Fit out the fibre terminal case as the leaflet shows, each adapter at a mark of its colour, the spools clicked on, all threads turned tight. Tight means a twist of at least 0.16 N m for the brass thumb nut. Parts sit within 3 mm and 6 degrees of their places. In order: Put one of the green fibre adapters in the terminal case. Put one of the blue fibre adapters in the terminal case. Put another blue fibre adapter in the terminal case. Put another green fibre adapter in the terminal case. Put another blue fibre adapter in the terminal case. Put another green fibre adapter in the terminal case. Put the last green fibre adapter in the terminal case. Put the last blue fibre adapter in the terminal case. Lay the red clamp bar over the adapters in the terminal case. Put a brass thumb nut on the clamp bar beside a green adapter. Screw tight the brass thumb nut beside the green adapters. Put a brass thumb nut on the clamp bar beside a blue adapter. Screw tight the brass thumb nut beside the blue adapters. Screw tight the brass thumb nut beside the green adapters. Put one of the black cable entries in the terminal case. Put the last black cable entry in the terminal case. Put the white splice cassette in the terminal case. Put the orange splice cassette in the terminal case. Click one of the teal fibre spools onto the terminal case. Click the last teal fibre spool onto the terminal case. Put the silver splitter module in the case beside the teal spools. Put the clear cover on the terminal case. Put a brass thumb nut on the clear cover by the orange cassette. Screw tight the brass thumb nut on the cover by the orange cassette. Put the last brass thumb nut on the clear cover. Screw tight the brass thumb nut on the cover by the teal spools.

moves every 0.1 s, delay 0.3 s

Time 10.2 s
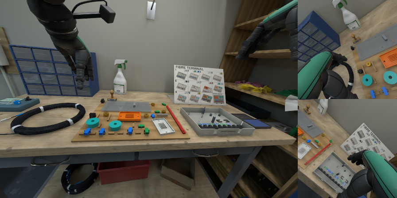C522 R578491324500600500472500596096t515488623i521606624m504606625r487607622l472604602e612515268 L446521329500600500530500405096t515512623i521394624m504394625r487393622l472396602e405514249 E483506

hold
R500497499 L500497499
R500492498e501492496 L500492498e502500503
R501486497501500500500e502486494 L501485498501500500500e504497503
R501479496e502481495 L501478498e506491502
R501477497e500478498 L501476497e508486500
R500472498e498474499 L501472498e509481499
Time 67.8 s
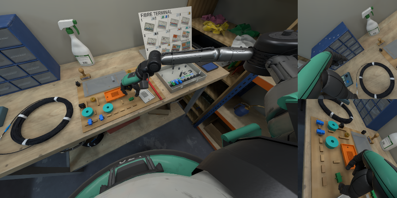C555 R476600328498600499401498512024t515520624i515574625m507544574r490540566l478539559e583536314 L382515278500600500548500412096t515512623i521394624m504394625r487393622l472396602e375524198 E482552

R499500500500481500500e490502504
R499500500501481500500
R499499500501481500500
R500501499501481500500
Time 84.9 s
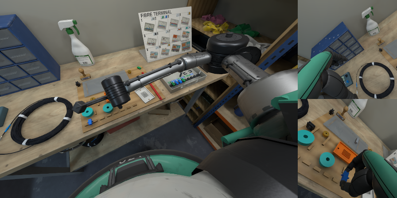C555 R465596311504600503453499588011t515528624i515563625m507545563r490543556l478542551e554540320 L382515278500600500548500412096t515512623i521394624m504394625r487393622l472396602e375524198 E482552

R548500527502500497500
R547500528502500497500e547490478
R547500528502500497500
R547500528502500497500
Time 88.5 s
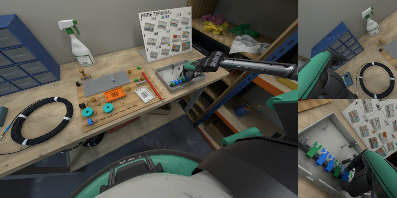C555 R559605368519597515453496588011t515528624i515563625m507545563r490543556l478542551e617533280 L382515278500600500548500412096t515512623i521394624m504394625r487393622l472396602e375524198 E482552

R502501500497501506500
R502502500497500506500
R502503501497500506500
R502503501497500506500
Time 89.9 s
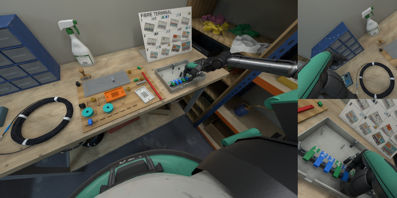C555 R560608368498600503454496589011t515528624i515563625m507545563r490543556l478542551e618533279 L382515278500600500548500412096t515512623i521394624m504394625r487393622l472396602e375524198 E482552

Rt500498500i500503500
Rt500497500
Rt500498500i500504500m500499504r500498504l500499503
Rt500499500m500499506r500499503
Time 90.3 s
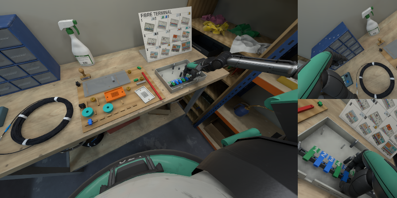C555 R560608368498600503454496589015t515525624i515565625m507545563r490543556l478542551e618533279 L382515278500600500548500412096t515512623i521394624m504394625r487393622l472396602e375524198 E482552

Ri500503500r500498507l501498506
Rm499500506r500500504l500499503
R501499499m499500505r500500504
R501497498t500498500i500502500m500499504r500500502l500500502
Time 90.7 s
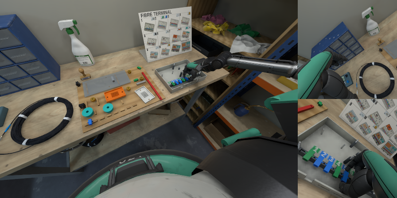C555 R560608368498600503454496589019t515523624i515569625m507544567r490542559l478541553e618533279 L382515278500600500548500412096t515512623i521394624m504394625r487393622l472396602e375524198 E482552

R501495499m500500502r500500502
R500492499t500496501i500502500m500500502r500500502
R500489500t500496501r500500502l501500502
R499483501t500504500i500495500r500499502l501499502
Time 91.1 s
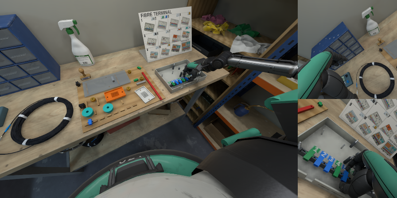C555 R560607368498600503454496589019t515523624i515571625m506544572r490541563l478540556e618533279 L382515278500600500548500412096t515512623i521394624m504394625r487393622l472396602e375524198 E482552

R496475501500501500500t500506500i500495500r500499501
R485471504500506500500t500506500i500495500
R471474510499512500500t500501500i500499500
R459482514499516500500t500505499i500494499m500500499r500500499l500501499
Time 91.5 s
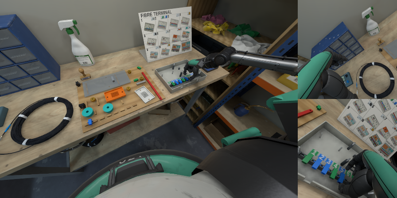C555 R560601368498600503454496589020t515522624i515571625m506544574r490541566l479539559e619532278 L382515278500600500548500412096t515512623i521394624m504394625r487393622l472396602e375524198 E482552

R455492516499518499500t500502500i500498500m500500501r500499500l500501500
R454497516499518499500t500504499i500496499m500500499r500500499
R455500516499518499500t501510498i501491498m500500498r500500498l500500498
R455500516499519499500t500499500i500501500m500500501r500501500l500499500e462502542
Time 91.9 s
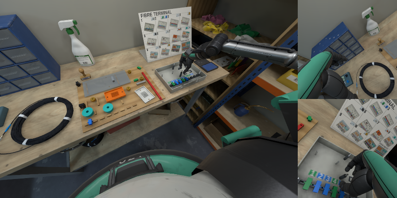C555 R547592372498600503471496596013t515527624i515566625m506543574r490540566l479539559e615532284 L382515278500600500548500412096t515512623i521394624m504394625r487393622l472396602e375524198 E482552

R455500515500519499500i499503501m500500501r500500501
R454500516500519499500
R454500516500518500500
R454500516499518500500
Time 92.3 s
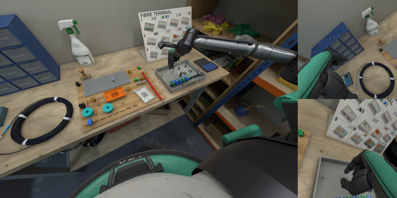C555 R528592378499600502498498600006t516532623i516562624m506543573r490541565l478539559e602534301 L382515278500600500548500412096t515512623i521394624m504394625r487393622l472396602e375524198 E482552

R455500516499519499500
R455500516500519499500e437500520
R455500516500518500500
R455503516500518500500
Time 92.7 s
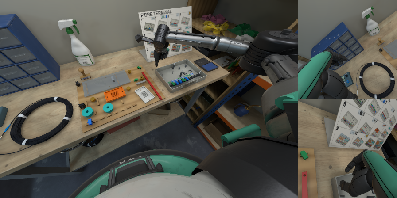C555 R512592384500600501521499598012t515527624i515566625m506543574r490540566l478539559e581536315 L382515278500600500548500412096t515512623i521394624m504394625r487393622l472396602e375524198 E482552

R456511515500518500500
R465518512501514500500
R479525507501508500500
R492522504501504500500
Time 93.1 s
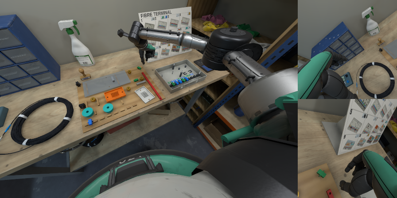C555 R493593390500600500546500589012t515527624i515566625m506543574r490540566l478539559e553537321 L382515278500600500548500412096t515512623i521394624m504394625r487393622l472396602e375524198 E482552

R499512502
hold
hold
hold
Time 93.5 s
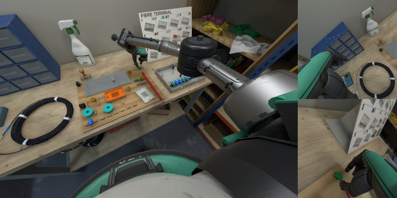C555 R482601393500600500559500581012t515527624i515566625m506543574r490540566l478539559e533541318 L382515278500600500548500412096t515512623i521394624m504394625r487393622l472396602e376524198 E482552

R501507500
R503515500
R503517500
R501514500
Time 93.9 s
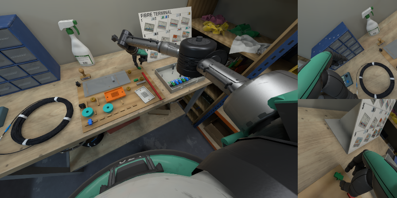C555 R482602393500600500559500581012t515527624i515566625m506543574r490540566l478539559e533542317 L382515278500600500548500412096t515512623i521394624m504394625r487393622l472396602e375524198 E482552

R500508500
hold
hold
Rt500503500i500497500
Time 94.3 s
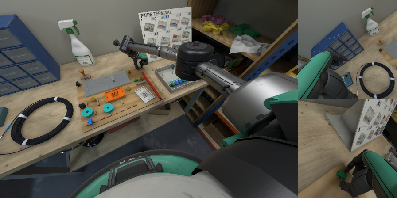C555 R483608393500600500559500581012t515527624i515566625m506543574r490540566l478539559e532545317 L382515278500600500548500412096t515512623i521394624m504394625r487393622l472396602e375524198 E482552

Rt500505500i500495500
hold
Rt500504500i501494500
Rt500503500i501493499
Rt500503500
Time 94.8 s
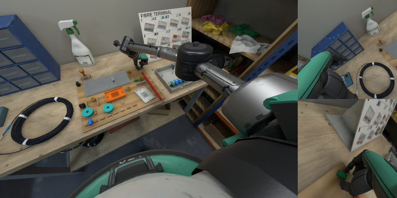C555 R483608393500600501559499581011t515528624i515565626m506543574r490540566l478539559e532545317 L382515278500600500548500412096t515512623i521394624m504394625r487393622l472396602e375524198 E482552

Rt500503500
Rt500502499i500496499
Rt501508497i502490497m500500498r500500498l501501498
Rt501514495i503484494m500500497r500500497
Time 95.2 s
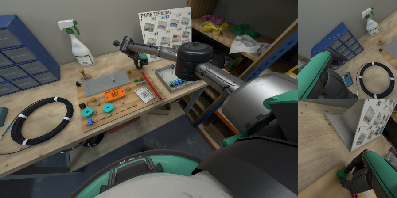C555 R483608394500600501559499581003t515533624i516560626m506543574r490540566l478539559e532545317 L382515278500600500548500412096t515512623i521394624m504394625r487393622l472396602e375524198 E482552

R499501499t501515495i503483494m500500497l501501497
R499496499m500500497r500500497
R500490499m500500497r500500497l500500498
R501486500t502515495i502485494m500500497l500500498
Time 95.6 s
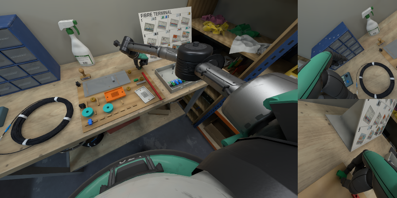C555 R483608393500600501559499581001t515535623i516558625m506543572r490540564l479539558e532545317 L382515278500600500548500412096t515512623i521394624m504394625r487393622l472396602e375524198 E482552

R501487500m500500497r500500497l500500498
R500492500
Rm500500497r500501497l500501498
hold
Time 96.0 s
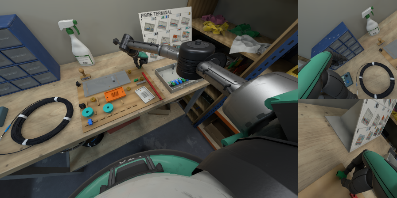C555 R483606393500600500559500581001t515535624i516557625m506544569r490540561l479540556e533544317 L382515278500600500548500412096t515512623i521394624m504394625r487393622l472396602e375524198 E482552

hold
R495495494501500500500m500500497r500501498l500501498e501494502
R489492489502500500500
R488499488502500500500
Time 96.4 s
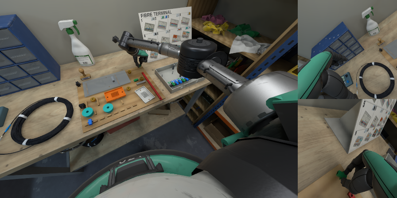C555 R483603393500600500559500581001t515535624i516557625m507544566r490541558l478541553e534543317 L382515278500600500548500412096t515512623i521394624m504394625r487393622l472396602e375524198 E482552

R491511491502500500500m500501499r499501499
R496515495
R498511499
R500509500
